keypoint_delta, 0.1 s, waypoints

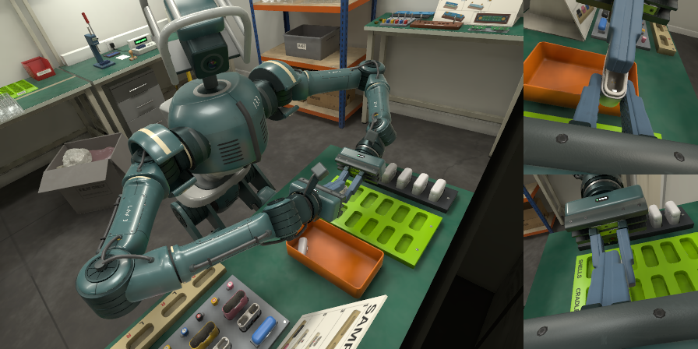R 108 489 519, 64 33 69, 74 -1 -67, 0. L 114 527 526, -64 32 -70, -74 1 68, 21. Base. Camera 643, -10 63 77, 99 15 0

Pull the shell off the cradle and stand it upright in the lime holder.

R500500499473503524523503478 L500499501515498485484499513 B500499500
